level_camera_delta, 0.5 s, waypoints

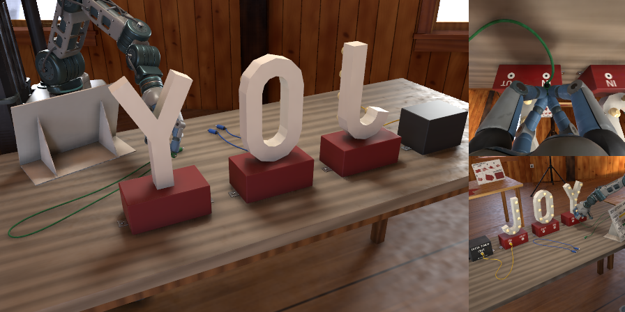R -177 486 973, 29 70 -65, 85 -50 -16, 4, tips 0 -14 155, 16 0 156, 0 9 157, -8 0 156. Base. Camera 599, -1 47 88, 100 3 0

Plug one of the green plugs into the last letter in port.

R501521494508506504496t500509495i483500490m500478486r520500487 B500500500
